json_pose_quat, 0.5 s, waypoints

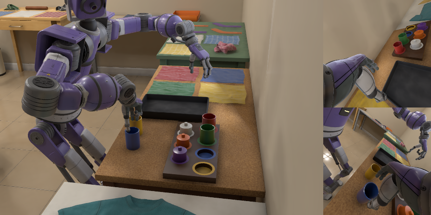R 286 -164 913, 1 0 -100, 5 100 0, 73, tips 15 3 124, 24 91 125, 6 91 125, -10 40 66. L 519 238 983, 0 0 -100, -82 58 0, 72, tips 15 -3 124, 24 -90 126, 6 -90 126, -10 -40 66. Base. Camera 613 -1281 1541, -16 88 -44, 99 17 -2
{"right": {"position": [0.286, -0.164, 0.913], "rotation": [0.004, 0.024, 1.000, -0.002], "gripper": 0.073, "thumb": [0.015, 0.003, 0.124], "index": [0.024, 0.091, 0.125], "middle": [0.006, 0.091, 0.125], "ring": [-0.010, 0.040, 0.066]}, "left": {"position": [0.519, 0.238, 0.983], "rotation": [0.000, -0.459, 0.888, 0.001], "gripper": 0.072, "thumb": [0.015, -0.003, 0.124], "index": [0.024, -0.090, 0.126], "middle": [0.006, -0.090, 0.126], "ring": [-0.010, -0.040, 0.066]}, "base": [0.000, 0.000, 0.000]}

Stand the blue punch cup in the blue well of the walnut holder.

{"right": {"position": [0.284, -0.163, 0.856], "rotation": [0.003, 0.024, 1.000, -0.002], "index": [0.024, 0.090, 0.125], "middle": [0.006, 0.090, 0.125], "ring": [-0.010, 0.041, 0.065]}, "left": {"thumb": [0.016, -0.003, 0.124], "index": [0.024, -0.091, 0.126], "middle": [0.006, -0.091, 0.126]}}
